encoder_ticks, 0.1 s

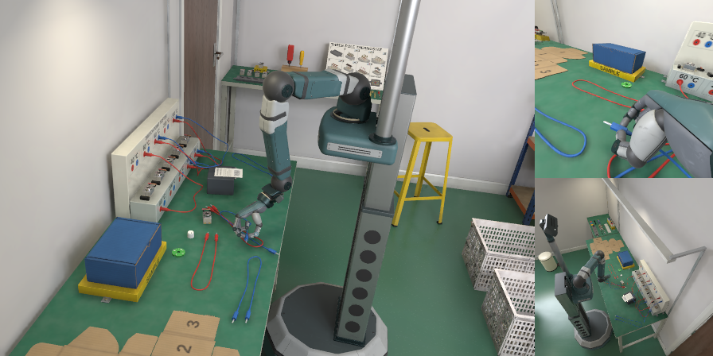R joints -47 76 119 -62 45, 337 350 838, -11 51 -85, 98 22 0, 1, tips 18 33 107, 19 54 110, 7 45 63. Torso joints 830. Base. Camera 48 1718 1824, 15 -87 -47, -97 -21 8
1511,2910,3403,1345,2564,1,18,33,107,19,54,110,7,45,63,830,0,0,2048

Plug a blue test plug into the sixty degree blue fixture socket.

1534,2846,3462,1361,2597,0,19,45,99,22,37,98,7,45,63,830,0,0,2048
